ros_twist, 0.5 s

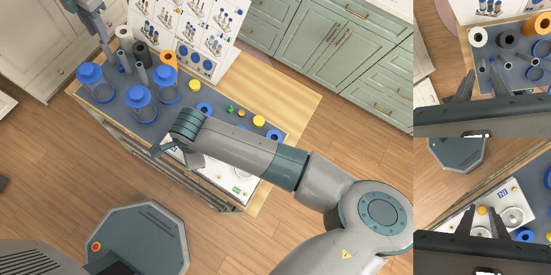R 482 -38 65, 0 0 -100, 67 74 0, 36. L 626 408 161, 0 0 -100, 0 -100 0, 40. Base. Camera 350 -139 785, 28 13 -95, 55 -83 5

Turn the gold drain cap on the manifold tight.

right_twist: {linear: {x: 0.000, y: 0.001, z: 0.000}, angular: {x: 0.00, y: -0.01, z: 1.95}}
right_gripper: {position: 0.036}
left_twist: {linear: {x: 0.000, y: 0.000, z: 0.000}, angular: {x: 0.00, y: 0.00, z: 0.00}}
left_gripper: {position: 0.040}
cmd_vel: {linear: {x: 0.000, y: 0.000}, angular: {z: 0.000}}
